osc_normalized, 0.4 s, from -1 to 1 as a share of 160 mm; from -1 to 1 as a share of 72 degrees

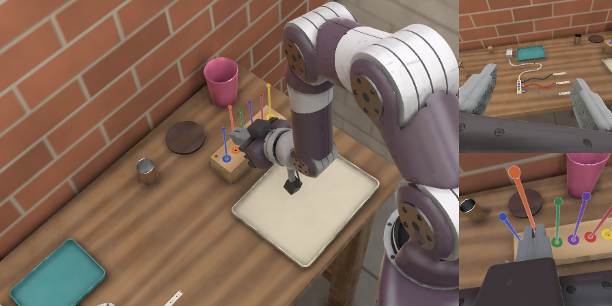R 320 -557 116, 59 -60 -54, -71 -70 0, 2. L 336 44 300, 62 -73 -29, -78 -56 -27, 94. Camera 276 134 1098, 5 -55 -83, -100 3 -8

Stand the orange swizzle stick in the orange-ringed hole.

[-0.003, -0.002, -0.044, 0.000, 0.000, 0.000, 0.99, 0.000, 0.000, 0.000, 0.000, 0.000, 0.000, -1.00]
